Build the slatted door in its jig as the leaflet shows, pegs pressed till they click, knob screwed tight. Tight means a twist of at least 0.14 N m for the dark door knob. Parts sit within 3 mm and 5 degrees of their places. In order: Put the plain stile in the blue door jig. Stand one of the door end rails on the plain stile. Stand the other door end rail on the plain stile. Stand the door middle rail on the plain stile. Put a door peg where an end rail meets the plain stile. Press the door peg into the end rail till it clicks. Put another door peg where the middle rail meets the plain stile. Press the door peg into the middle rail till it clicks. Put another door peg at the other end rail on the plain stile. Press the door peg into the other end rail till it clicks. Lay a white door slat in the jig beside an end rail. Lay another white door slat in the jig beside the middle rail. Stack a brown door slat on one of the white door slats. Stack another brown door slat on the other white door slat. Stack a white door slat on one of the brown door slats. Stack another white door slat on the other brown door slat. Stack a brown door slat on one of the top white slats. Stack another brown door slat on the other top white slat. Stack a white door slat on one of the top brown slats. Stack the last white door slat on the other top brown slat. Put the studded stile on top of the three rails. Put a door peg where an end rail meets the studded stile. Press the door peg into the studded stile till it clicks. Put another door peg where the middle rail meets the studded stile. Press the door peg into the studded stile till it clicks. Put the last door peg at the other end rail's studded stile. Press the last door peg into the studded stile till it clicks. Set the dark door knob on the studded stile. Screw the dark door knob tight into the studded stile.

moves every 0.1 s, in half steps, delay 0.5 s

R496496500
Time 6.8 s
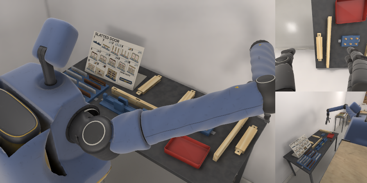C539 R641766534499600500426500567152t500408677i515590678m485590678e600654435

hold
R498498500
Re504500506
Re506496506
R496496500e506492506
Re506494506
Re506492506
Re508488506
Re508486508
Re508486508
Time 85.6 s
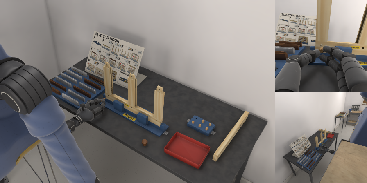C539 R444821610560500580580500440002t500486676i515514678m485506676e445800449

Rt500503499i500493497
hold
R500498500
R500498500
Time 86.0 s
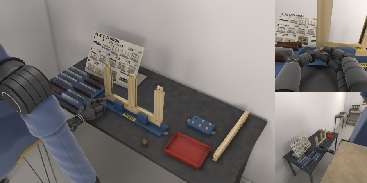C539 R445821612560501580580500440002t500486676i515514678m485506676e445800451

hold
hold
R502496504498498502500
R506494508496496504500
R508494508494494504500
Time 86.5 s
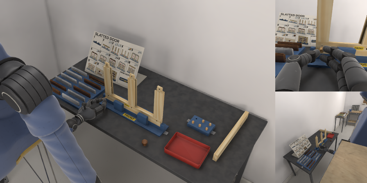C539 R445821612560501580580500440002t500486676i515514677m485506676e445800451

R506494506494494504500
hold
hold
hold
R498498500
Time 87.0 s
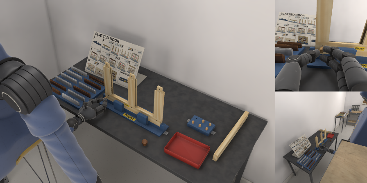C539 R446821613559503581581500441002t500486676i515514677m485506676e447800451

hold
R502498504
R504500508
R504498510
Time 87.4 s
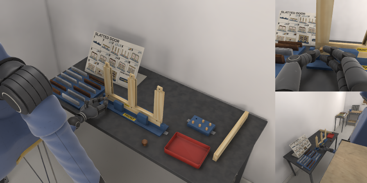C539 R447820614556506582582500443002t500486676i515514677m485506676e449799450

R504498510
R504498508
R502498506
R500498504
hold
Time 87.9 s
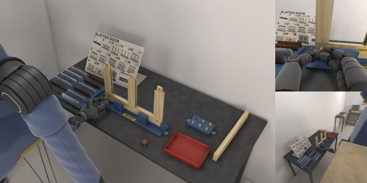C539 R448821615556506582582500443002t500486676i515514677m485506676e450799451

hold
Rt500502499i500497499
Rt500501500i500500501
Rt500499500i500502500m500502500
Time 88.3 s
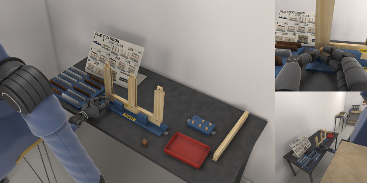C539 R449821617556506582583500444002t500486676i515514677m485506676e450799452

Rt500497500i500503500m500503500
Rt500496500i500503499m500504500
hold
Rt500499500i500501500m500506501
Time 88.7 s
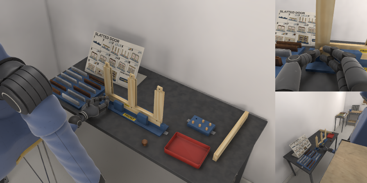C539 R449821617556506582583500444002t500486676i515513677m485506676e450799452

Rm500506501
R492496492i500500501m500506502
R482498476t500499500m500504501e500500486
R484496468502504498500e492502484
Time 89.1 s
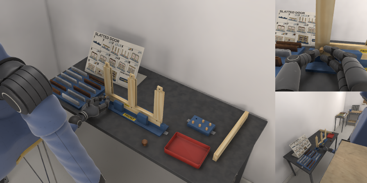C539 R449821617556506582583500444008t500482676i515517677m485509676e450799452

R498492468506512496500e476508494
R512490482508516494500
R518492498506512494500
R518492512504508496500
